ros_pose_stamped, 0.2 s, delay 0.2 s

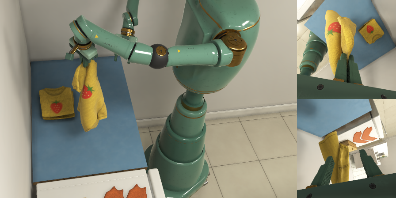R 387 -95 387, 28 71 -64, -93 37 0, 55. L 590 132 590, -3 -19 -98, 58 -80 14, 3. Base. Camera 676 1267 1620, -22 -65 -73, -97 21 10
right_pose: {position: {x: 0.3872, y: -0.0952, z: 0.3869}, orientation: {x: -0.507, y: 0.752, z: 0.237, w: 0.349}}
right_gripper: {position: 0.0554}
left_pose: {position: {x: 0.5897, y: 0.1318, z: 0.5900}, orientation: {x: 0.948, y: 0.303, z: -0.046, w: 0.088}}
left_gripper: {position: 0.0027}
base: {forward: 0.0000, left: 0.0000, turn_left: 0.000}

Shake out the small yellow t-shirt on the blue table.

right_pose: {position: {x: 0.3865, y: -0.0951, z: 0.3658}, orientation: {x: -0.507, y: 0.752, z: 0.238, w: 0.349}}
left_pose: {position: {x: 0.5894, y: 0.1314, z: 0.5693}, orientation: {x: 0.948, y: 0.304, z: -0.046, w: 0.088}}
left_gripper: {position: 0.0000}
base: {forward: 0.0002, left: -0.0002, turn_left: 0.000}
